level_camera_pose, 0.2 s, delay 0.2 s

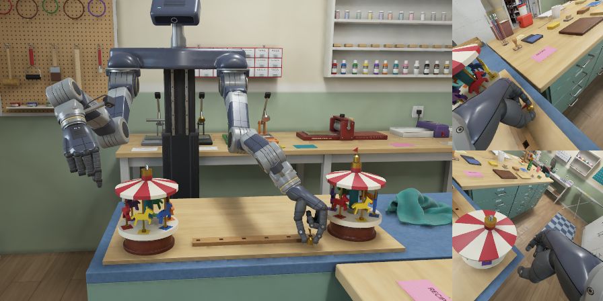R -315 277 951, 16 98 7, 44 0 -90, 23, tips 15 20 125, 16 73 125, 6 44 74, -10 40 66, -21 39 59. L 219 431 958, -5 94 -34, -97 3 22, 4, tips 15 -32 124, 16 -58 125, 6 -44 70, -10 -40 61, -21 -39 56. Base. Camera 470, 0 21 98, 100 -1 0
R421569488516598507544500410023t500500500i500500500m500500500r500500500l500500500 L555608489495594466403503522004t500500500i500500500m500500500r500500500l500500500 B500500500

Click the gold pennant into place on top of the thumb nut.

Rr500500499 L549594492490594468407503537000t500492498i501507498m500500495r500499496l500498497
